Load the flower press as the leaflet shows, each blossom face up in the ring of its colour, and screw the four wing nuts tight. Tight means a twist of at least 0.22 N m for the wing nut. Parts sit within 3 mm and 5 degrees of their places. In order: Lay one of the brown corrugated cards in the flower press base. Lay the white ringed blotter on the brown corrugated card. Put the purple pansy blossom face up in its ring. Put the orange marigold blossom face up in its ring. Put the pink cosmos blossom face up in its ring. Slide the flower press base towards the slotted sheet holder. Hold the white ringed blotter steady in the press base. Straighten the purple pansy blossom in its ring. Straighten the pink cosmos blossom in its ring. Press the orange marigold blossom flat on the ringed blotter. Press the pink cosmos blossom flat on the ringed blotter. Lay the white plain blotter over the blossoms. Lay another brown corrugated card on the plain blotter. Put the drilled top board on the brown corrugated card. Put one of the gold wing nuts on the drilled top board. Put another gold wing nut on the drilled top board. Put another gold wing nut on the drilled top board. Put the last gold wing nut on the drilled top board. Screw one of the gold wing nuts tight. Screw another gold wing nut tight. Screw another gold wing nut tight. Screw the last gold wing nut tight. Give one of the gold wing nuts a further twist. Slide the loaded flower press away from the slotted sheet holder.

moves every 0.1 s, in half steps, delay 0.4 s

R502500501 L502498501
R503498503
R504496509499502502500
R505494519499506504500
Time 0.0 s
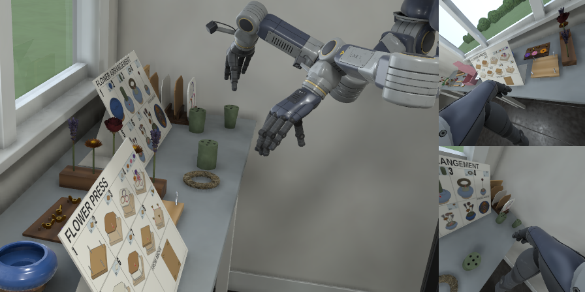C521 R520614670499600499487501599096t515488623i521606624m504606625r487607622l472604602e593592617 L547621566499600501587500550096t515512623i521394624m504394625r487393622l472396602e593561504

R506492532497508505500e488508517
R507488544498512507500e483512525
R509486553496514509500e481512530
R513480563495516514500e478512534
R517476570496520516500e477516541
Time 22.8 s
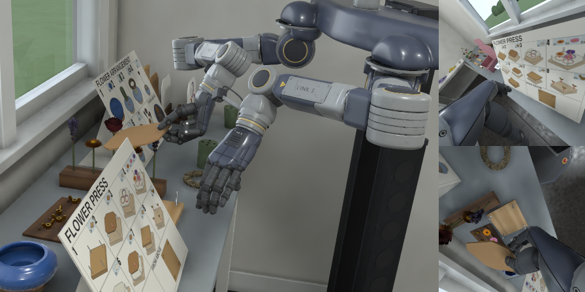C521 R479626579410533470535594499000t515538624i524552625m507553625r490543556l478542551e488594661 L513630513499600501558500581096t515512623i521394624m504394625r487393622l472396602e580570475

R514556503
R508530503500498498500
R503512505
hold
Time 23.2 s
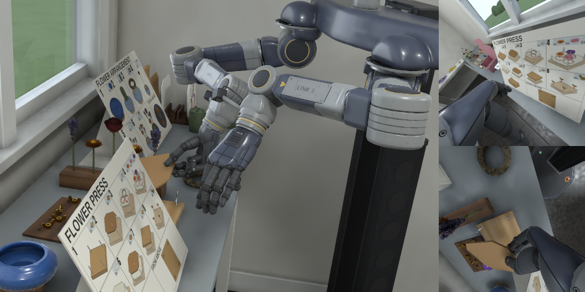C521 R485647576414541469539591514000t515538624i524552625m507553625r490543556l478542551e489601654 L513630513499600501558500581096t515512623i521394624m504394625r487393622l472396602e580570475

hold
hold
hold
hold
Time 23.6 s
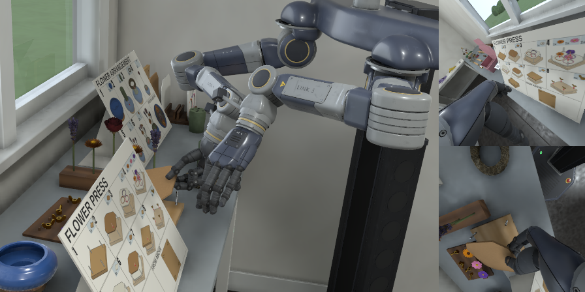C521 R486653577415542469539591515000t515538624i524552625m507553625r490543556l478542551e490604654 L513630513499600501558500581096t515512623i521394624m504394625r487393622l472396602e580570475

R501498504
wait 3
R501506504497502508500
R501512506494504513500
R503520507492504513500
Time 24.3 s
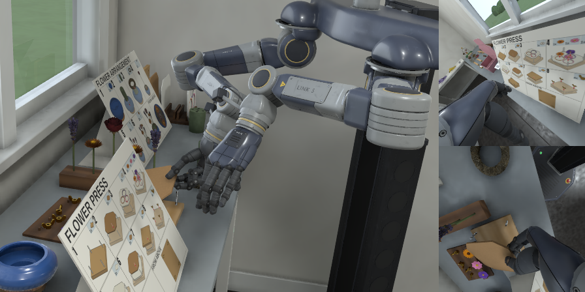C521 R486653577415542469540591515000t515538624i524552625m507553625r490543556l478542551e490604655 L513630513499600501558500581096t515512623i521394624m504394625r487393622l472396602e580570475

R503530505494504509500
R501538504497502504500
R502540502500500498500
R502538502501500494500
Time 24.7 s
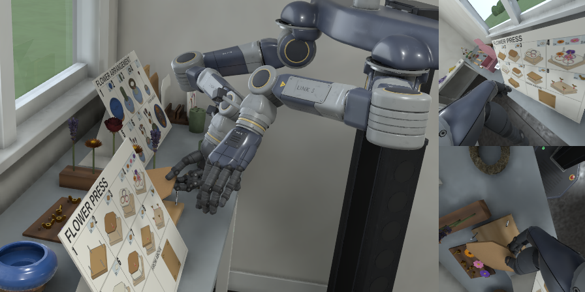C521 R485654578413537469535593512000t515538624i524552625m507553625r490543556l478542551e491606655 L513630513499600501558500581096t515512623i521394624m504394625r487393622l472396602e580570475

R502536502504500489500
R502532502508500479500
R500526502509500471500t503510497i499495499m499493497
R500520500507500473500
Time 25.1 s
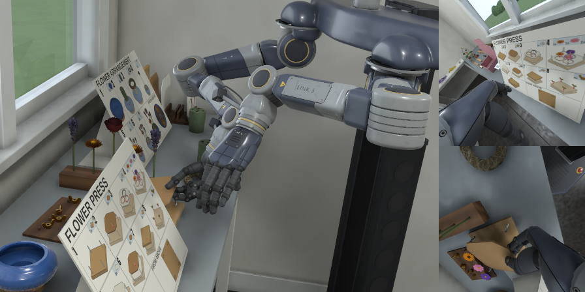C521 R485662578411534469533594509000t515538624i524552625m507553625r490543556l478542551e492609656 L513630513499600501558500581096t515512623i521394624m504394625r487393622l472396602e580570475

R500514500506500481500
R502506500504500489500
hold
hold
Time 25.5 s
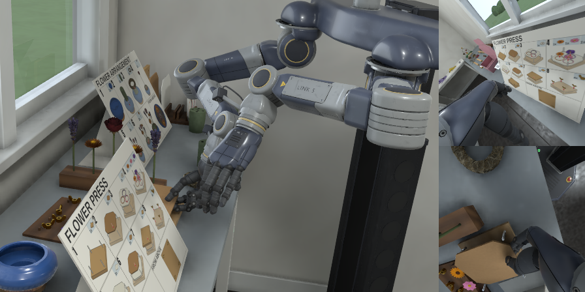C521 R486669578417547472545588514000t515539624i524552626m507555626r490543556l478542551e493611656 L513630513499600501558500581096t515512623i521394624m504394625r487393622l472396602e580570475

Rt503509497i498496499m499494497
R502498500t501503499i499499499m500498499
R504496503t500499500i500500499m500501500
R508494503t500498500i500502500m500502500
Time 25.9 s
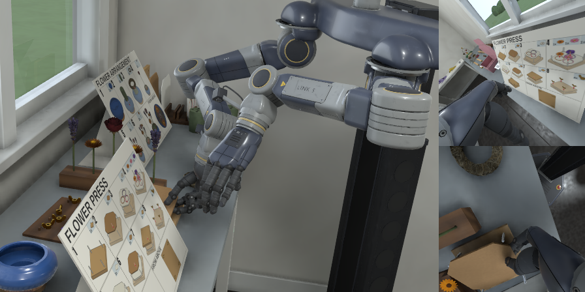C521 R486671578421556473553583516001t514537624i525552626m507555626r490543556l478542551e493611656 L513630513499600501558500581096t515512623i521394624m504394625r487393622l472396602e580570475

R513492505t500497500i501504500m500503499
R519490508t500496500i500505500m500504499
R526488511t500491500i500512500m500510500r500498503l500499504
R534484512498500502500t501494500i499510500m500508500r500497504l500499503
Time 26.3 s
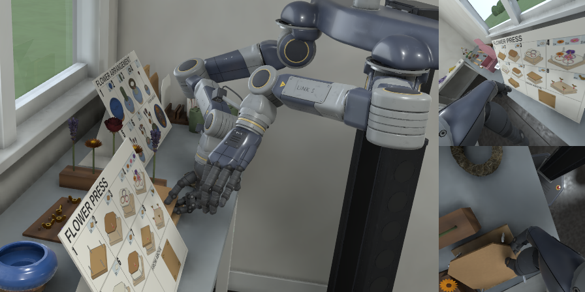C521 R486671579422556473553583517004t514536624i525553626m507556627r490543556l478542551e493610656 L513630513499600501558500581096t515512623i521394624m504394625r487393622l472396602e580570475

R534466512496506501500t501497500m500504499r500499505l501498505
R528448513494514501500i499501499r500499503l500500503
R513434517489522502500l500500503
R499428518483528505500r500500502l500500503
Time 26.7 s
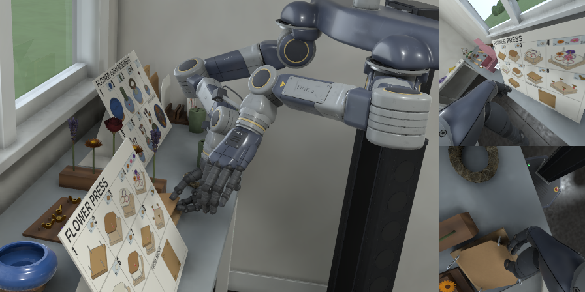C521 R491669580422556473554583516019t514529624i525562626m506564626r490542558l478541553e493610657 L513630513499600501558500581096t515512623i521394624m504394625r487393622l472396602e580570475

R489424524481532505500r500500502l501500502
R484426532481532505500r500500502e501484529
R483430539481532505500r500500502l501500501
R482434543479532504500r500500502
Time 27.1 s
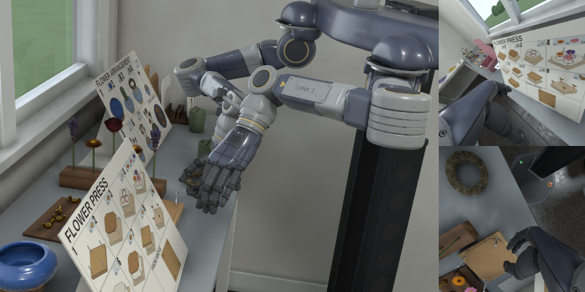C521 R495657583418553479554584504022t515528624i524565625m506565625r490540562l478540557e493610658 L513630513499600501558500581096t515512623i521394624m504394625r487393622l472396602e580570475

R479438549479532502500r500500502l500499501
R478440553479532502500
R478442555479532504500
R479446557477532502500
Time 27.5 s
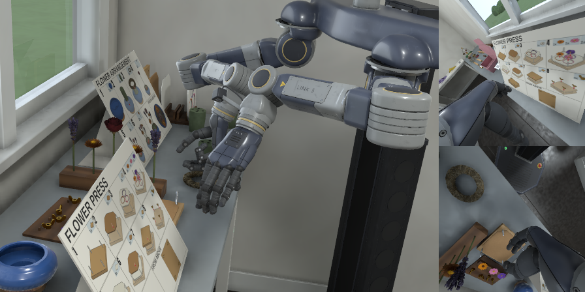C521 R491641591413549492549584479022t515528624i524565625m506565625r490540564l479540559e493607664 L513630513499600501558500581096t515512623i521394624m504394625r487393622l472396602e580570475

R479450561477530502500e533496563
R478454565477530502500e538478572
R477456567477530502500e546484571
R479458567477530502500e554504561
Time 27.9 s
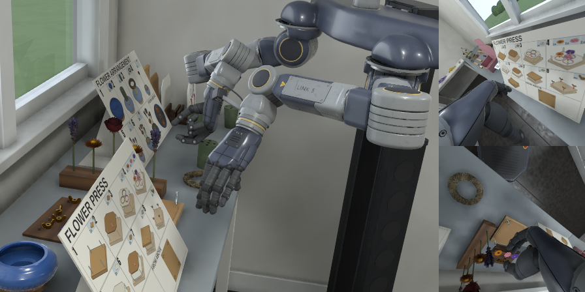C521 R486628603412547505540579454022t515528624i524565625m506565625r490540566l478539560e497607675 L513630513499600501559500581096t515512623i521394624m504394625r487393622l472396602e580570475

R481462570476530500500e562518552
R481464572476530500500
R482468574478530500500
R484470576478530500500
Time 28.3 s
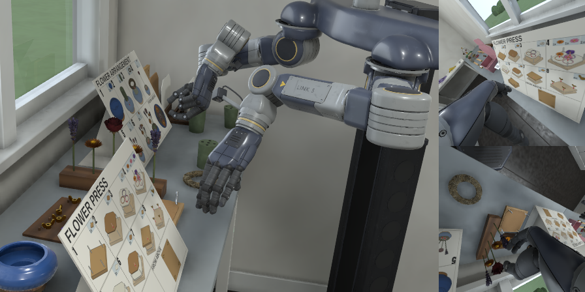C521 R481618617414549516527569433022t515528624i524565625m506565625r490540566l478539560e506605691 L513630513499600501558500581096t515512623i521394624m504394625r487393622l472396602e580570475

R484474576476530498500
R484476578476528498500
R487480579476528498500
R489482579476530498500
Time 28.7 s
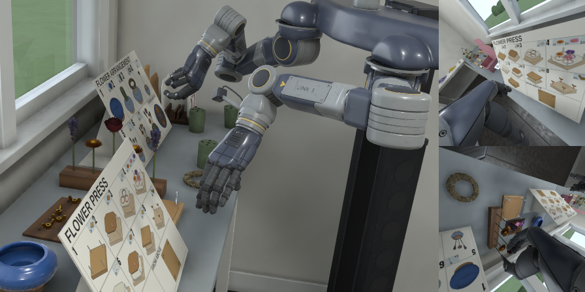C521 R477611634419553525511556418022t515528624i524565625m506565625r490540566l478539560e520609701 L513630513499600501558500581096t515512623i521394624m504394625r487393622l472396602e580570475

R489484581476530498500
R491486582476530498500
R493490580476528498500
R495494582476528496500
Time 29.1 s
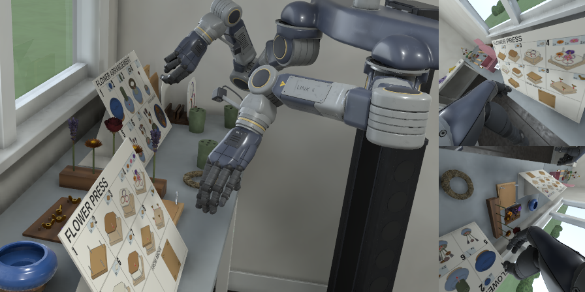C521 R474607651427560531493539408022t515528624i524565625m506565625r490540566l478539560e534616705 L513630513499600501558500581096t515512623i521394624m504394625r487393622l472396602e580570475

R495496582474528495500
R497498583476530496500
R499502581476530496500
R501504582477528494500
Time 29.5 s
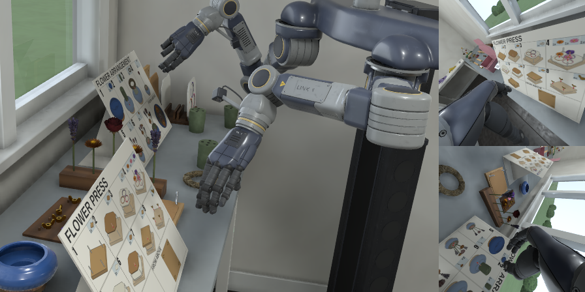C521 R472604669436568534473522406022t515528624i524565625m506565625r490540566l478539560e543621705 L513630513499600501558500581096t515512623i521394624m504394625r487393622l472396602e580570475

R503504582477528494500
R503506582477530494500e509506498
R506510580477530494500e499510492
R508514581477528494500e488510490
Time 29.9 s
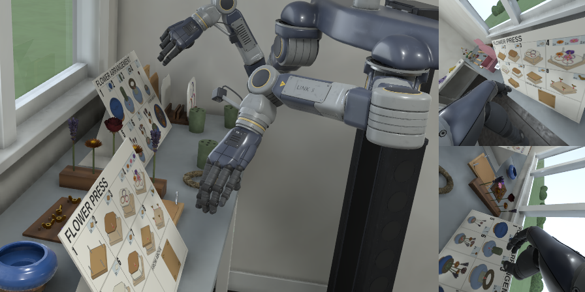C521 R471605687446577533454506412022t515528624i524565625m506565625r490540566l478539560e549624704 L513630513499600501558500581096t515512623i521394624m504394625r487393622l472396602e580570475

R508516579477528494500e493506495
R508516579477530492500
R512516579479530492500
R514520578479530492500
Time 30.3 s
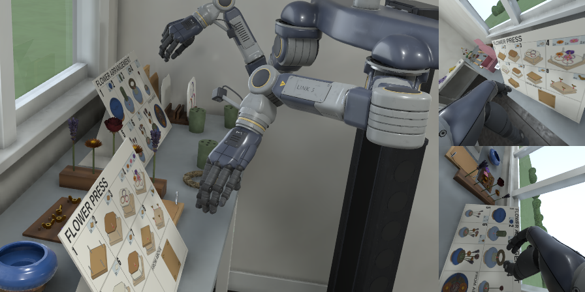C521 R472607705457586529436493424022t515528624i524565625m506565625r490540566l478539560e551626704 L513630513499600501558500581096t515512623i521394624m504394625r487393622l472396602e580570475

R515522576479530492500
R515524576479530492500e489494502
R517526574479530490500e487492504
R517528572479528490500
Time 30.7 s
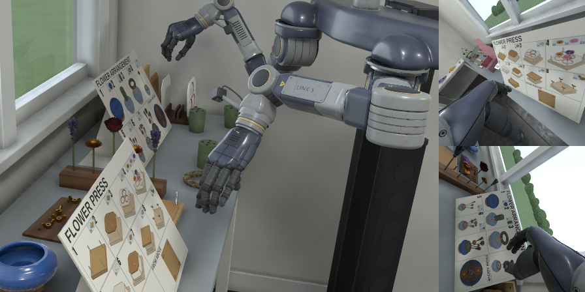C521 R474612722468592521420485441022t515528624i524565625m506565625r490540566l478539560e550625704 L513630513499600501558500581096t515512623i521394624m504394625r487393622l472396602e580570475

R519528573479530490500
R521528573479530490500
R522530569481530490500
R524532569482530489500
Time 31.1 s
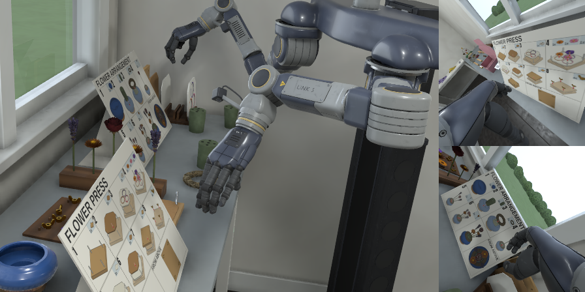C521 R477618738479597511408484463022t515528624i524565625m506565625r490540566l478539560e549624705 L513630513499600501559500581096t515512623i521394624m504394625r487393622l472396602e580570475

R524534567482532489500
R525534566482532489500
R525534562484528489500
R525530553488526490500
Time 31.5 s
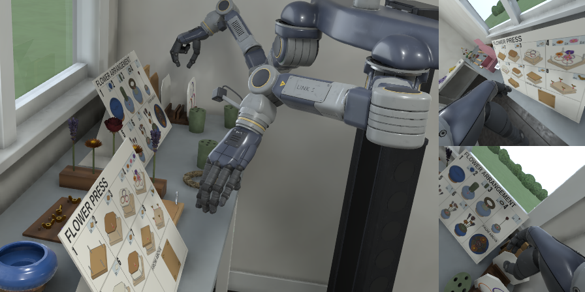C521 R481625754487599498402487487022t515528624i524565625m506565625r490540566l478539560e549619708 L513630513499600501558500581096t515512623i521394624m504394625r487393622l472396602e580570475

R519520538491520492500
R512512523495512495500
R506504509
hold
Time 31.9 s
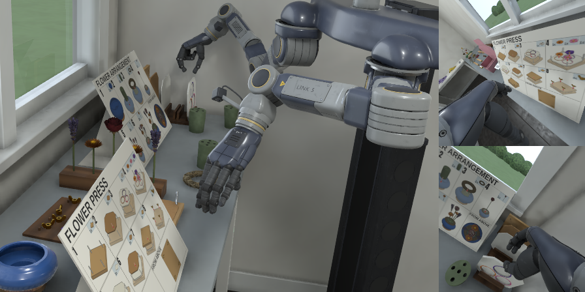C521 R486633767495599486401496510022t515528624i524565625m506565625r490540566l478539560e548612712 L513630513499600501558500581096t515512623i521394624m504394625r487393622l472396602e580570475

hold
hold
hold
hold
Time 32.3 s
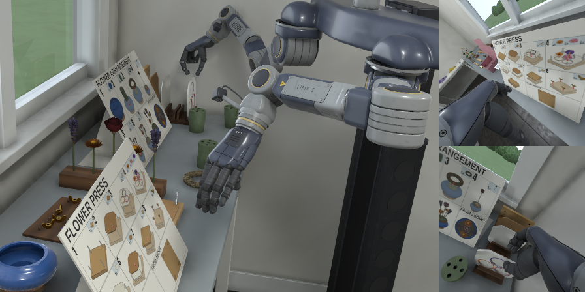C521 R488636772497598483402500518022t515528624i524565625m506565625r490540566l478539560e548608713 L513630513499600501558500581096t515512623i521394624m504394625r487393622l472396602e580570475

R503498496
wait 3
R502508500
R502520500
R502530498500498498500
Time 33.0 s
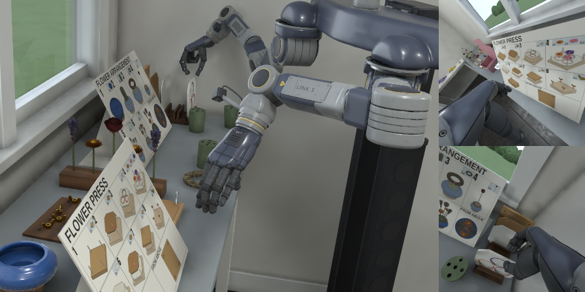C521 R488636771497599483402500518022t515528624i524565625m506565625r490540566l478539560e548609713 L513630513499600501558500581096t515512623i521394624m504394625r487393622l472396602e580570475

R503534496
R503528496
R503518496
R503508496
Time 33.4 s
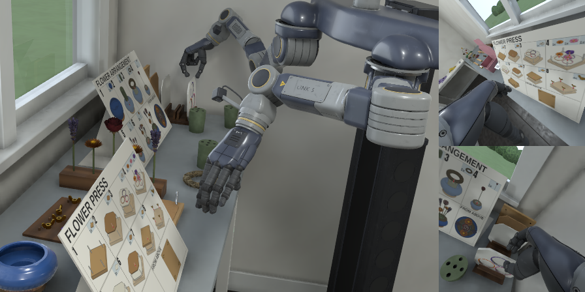C521 R488639772497599483402500518022t515528624i524565625m506565625r490540566l478539560e548610713 L513630513499600501558500581096t515512623i521394624m504394625r487393622l472396602e580570475

hold
hold
Rt500504500i500497500m500496500
Rt500505500
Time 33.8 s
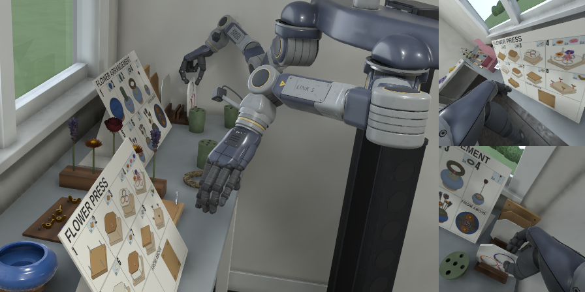C521 R488645771498599483402501517022t515528624i524565625m506565625r490540566l478539560e548612712 L513630513499600501558500581096t515512623i521394624m504394625r487393622l472396602e580570475

Ri500496500m500495500
Rt500504500i500496500m500495500
Rt500504500i500496500m500495500
Rt500504500i500496500m500495500
Rt500504500i500496500m500495500
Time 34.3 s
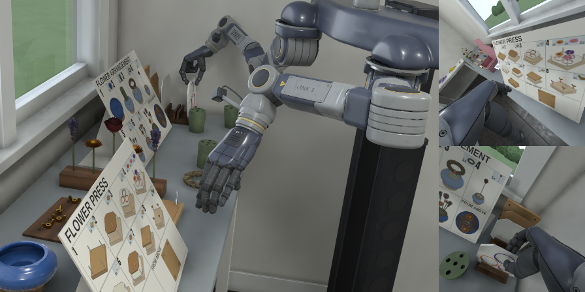C521 R488645771498599483402501517017t515531624i524563625m506562625r490540566l478539560e548613711 L513630513499600501558500581096t515512623i521394624m504394625r487393622l472396602e580570475

Rt500504500i500496500m500495500
Rt500501500i500496500m500499500
Rt500500499i500496500
Ri500495500
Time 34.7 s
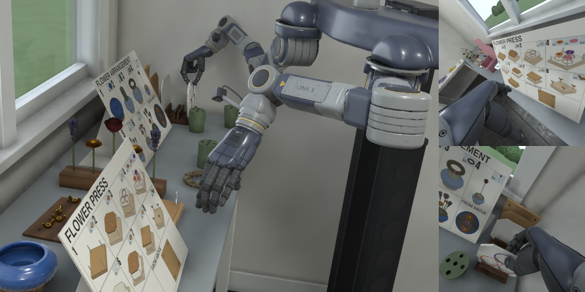C521 R488645771498599483402501517007t515536624i524558625m506556625r490540566l478539560e548613711 L513630513499600501558500581096t515512623i521394624m504394625r487393622l472396602e580570475

Rt500507498i500500499m499496498
Rt501512497i499499498m499494498r500500497l501500498
Rt501515496i499497498m499494497
Rt501512496i499495498r500500497l501501497
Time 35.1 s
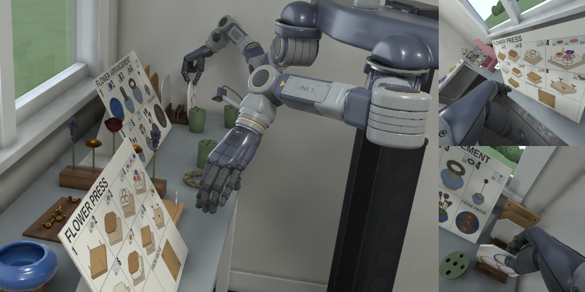C521 R488645771498599483402501517003t515536625i524554625m507555626r490540566l478539560e548613711 L513630513499600501558500581096t515512623i521394624m504394625r487393622l472396602e580570475

Rm500493497r500500497
R502494498l501500498
R502484500500500498500r500500497l500500498
R502472500501500496500
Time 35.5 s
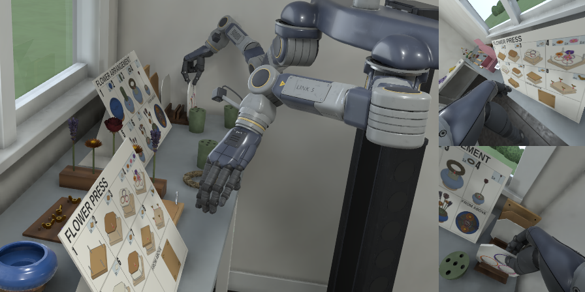C521 R488645771498599483402501517001t515538624i524554625m506554626r490540564l479539558e548613711 L513630513499600501558500581096t515512623i521394624m504394625r487393622l472396602e580570475

R498456498499500494500r500501497l500500498
R495442495497498493500
R489424492499498494500r500501498l500501498e491454515
R485412483
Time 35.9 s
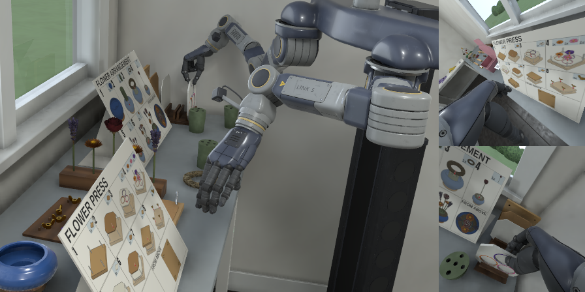C521 R488643771498599484402501517001t515538624i524554625m506554626r490540561l479540555e548612712 L513630513499600501558500581096t515512623i521394624m504394625r487393622l472396602e580570475

R477406469
R471406458t501510497r500501499l500501498
R467412447498500500500
R470422444
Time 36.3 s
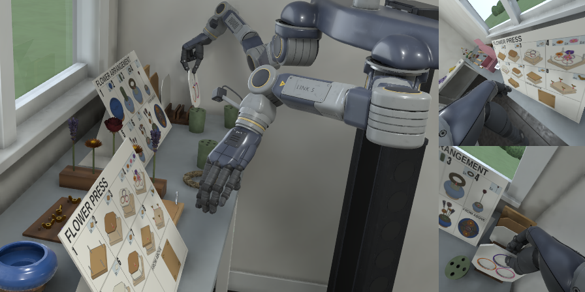C521 R487632770503598483402506516000t515539624i524554625m506553625r490541558l479540553e546605714 L513630513499600500558500581096t515512623i521394624m504394625r487393622l472396602e580570475

R482452464m499494497r499501499
R496484487
R504498499
hold
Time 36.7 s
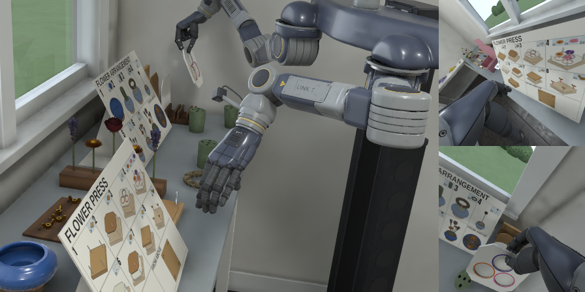C521 R480612762503598483402506517000t515539624i524553625m506553625r490542557l478541551e542599715 L513630513499600501558500581096t515512623i521394624m504394625r487393622l472396602e580570475

hold
hold
R486468467
R471440438
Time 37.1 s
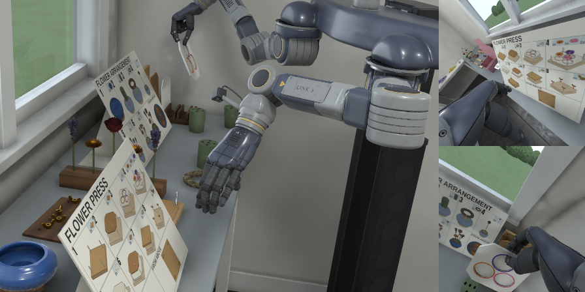C521 R478606757504598482402507517000t515539624i524553625m506553625r490543556l478542551e541598715 L513630513499600501558500581096t515512623i521394624m504394625r487393622l472396602e580570475

R464430420e476486496
R466436419
R467440415
R467444415
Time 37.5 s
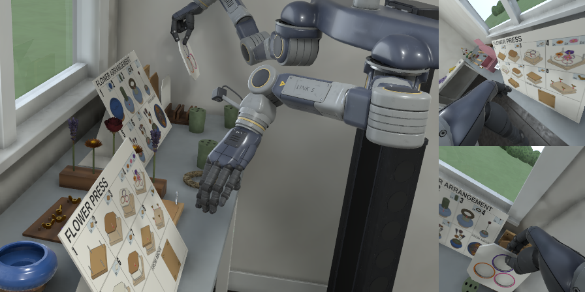C521 R477604755504598482402507517000t515539624i524553625m506553625r490543556l478542551e540597715 L513630514499600500558500581096t515512623i521394624m504394625r487393622l472396602e580570475

R467448413e471480493
R468452409e489468502
R468454407e499460506
R471456405e503454507
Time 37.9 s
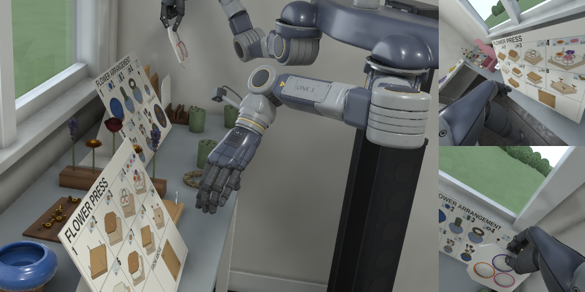C521 R469590737504598483402507517000t515539624i524553625m506553625r490543556l478542551e534595714 L513630513499600501558500581096t515512623i521394624m504394625r487393622l472396602e580570475

R471462403e501452504
R471466403e494452501
R471470401e491450496
R474474400e476456487
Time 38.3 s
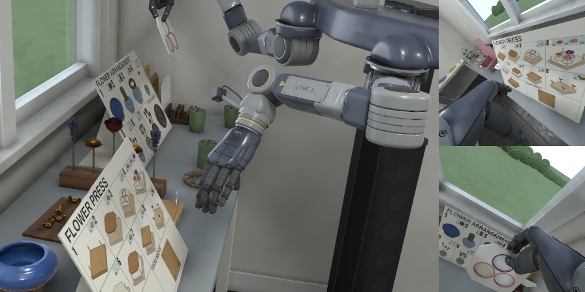C521 R461580718504598483402507517000t515539624i524553625m506553625r490543556l478542551e531588713 L513630513499600501559500581096t515512623i521394624m504394625r487393622l472396602e580570475

R474476398498500502500e476456485
R476482398494502501500e467462480
R478484398488502500500e462476477
R480492399480502498500
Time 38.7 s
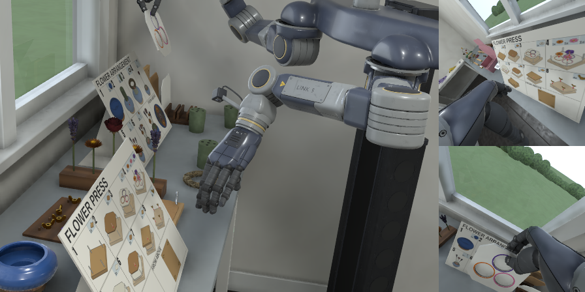C521 R454573697504598483402507517000t515539624i524553625m506553625r490543556l478542551e530577714 L513630513499600501558500581096t515512623i521394624m504394625r487393622l472396602e580570475

R480496399476502498500
R482502399472502495500
R486508398473500493500
R488512398475498491500e457514466
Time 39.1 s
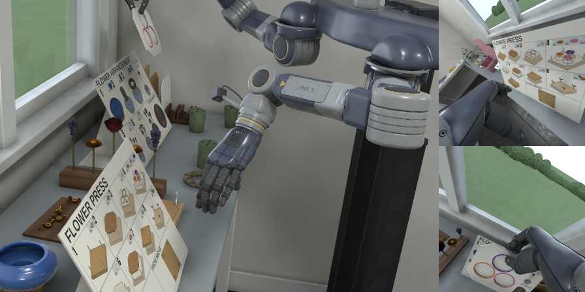C521 R448569674504598478402508517000t515539624i524553625m506553625r490543556l478542551e523570709 L513630513499600501558500581096t515512623i521394624m504394625r487393622l472396602e580570475

R490518399479498490500t500509497i498495498m500493496e456512461
R492524399482498489500e460516462
R496534400484494487500
R497540404486494485500
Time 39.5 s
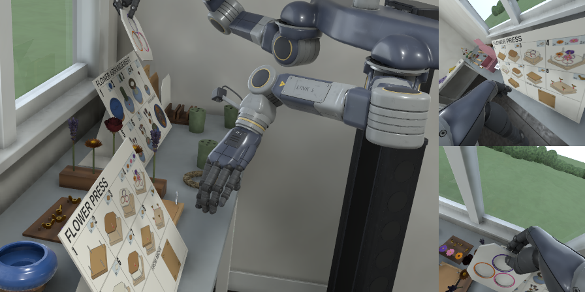C521 R444569651507591460402515516000t515539624i524553625m506553625r490543556l478542551e512572702 L513630513499600501559500581096t515512623i521394624m504394625r487393622l472396602e580570475

R501546407491494482500
R504552409493492480500
R508560414495492481500t500510497m499495498e468522451
R511566419500492480500e471520450
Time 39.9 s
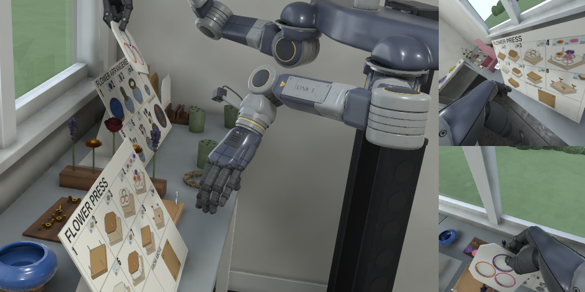C521 R442575628517584448404526511000t515539624i523553625m506552624r490543556l478542551e504576694 L513630513499600501558500581096t515512623i521394624m504394625r487393622l472396602e580570475

R516572424504492478500e473522448
R517578430507490475500e474520444
R520582437509490473500
R521586443511492472500
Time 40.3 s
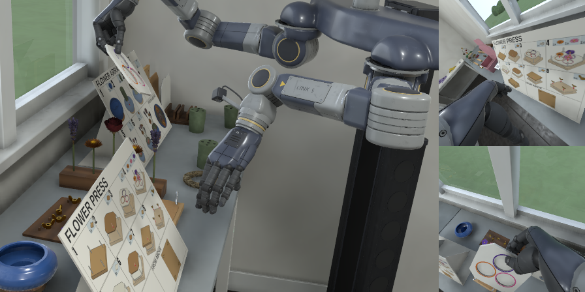C521 R443586608532578445408540504000t515539624i523553625m506552624r490543556l478542551e496581684 L513630513499600501558500581096t515512623i521394624m504394625r487393622l472396602e580570475

R524588449516492470500
R524590458518492469500
R523588466518492469500e488516433
R522586471520492469500e491510429
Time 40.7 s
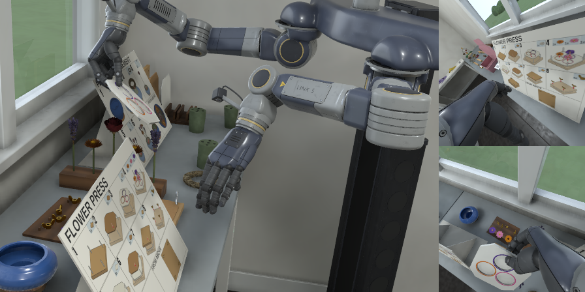C521 R447603593550572452417556500000t515539624i523553624m506552625r490543556l478542551e490586672 L513630513499600501559500581096t515512623i521394624m504394625r487393622l472396602e580570475

R520584477522494471500
R519584483519496475500
R516582491515496483500
R513576494510498488500
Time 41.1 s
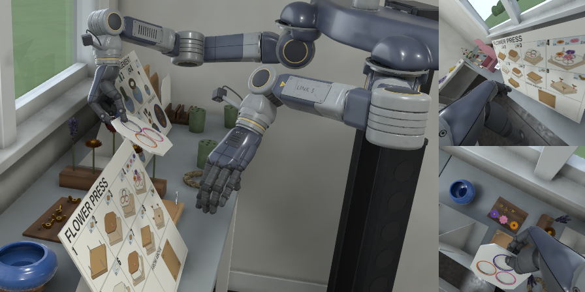C521 R453623584568563464433574503000t515539624i523553624m506552625r490543556l478542551e487591658 L513630513499600501558500581096t515512623i521394624m504394625r487393622l472396602e580570475

R511554498
R506532501
R504514503t499510497i499497499m500494497
hold
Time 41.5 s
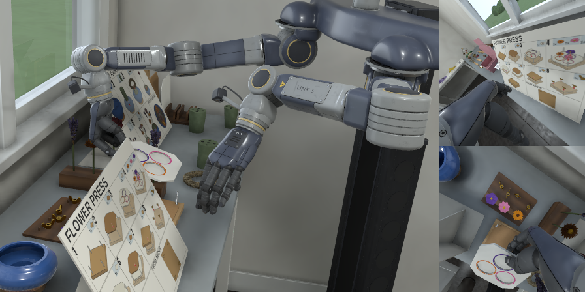C521 R457641580581553475448585512000t515539624i523553624m506552625r490543556l478542551e487595644 L513630513499600501558500581096t515512623i521394624m504394625r487393622l472396602e580570475

R502498500
hold
hold
hold
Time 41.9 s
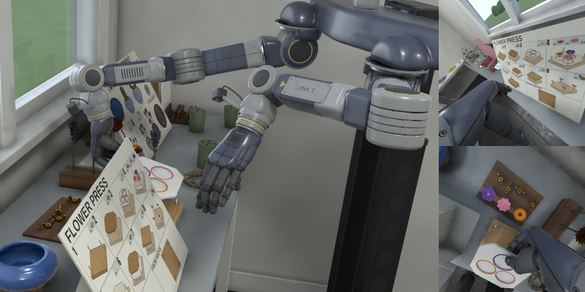C521 R458650579582552477450586514000t515539624i523553624m506552625r490543556l478542551e488599641 L513630513499600501559500581096t515512623i521394624m504394625r487393622l472396602e580570475

hold
hold
hold
R503498505
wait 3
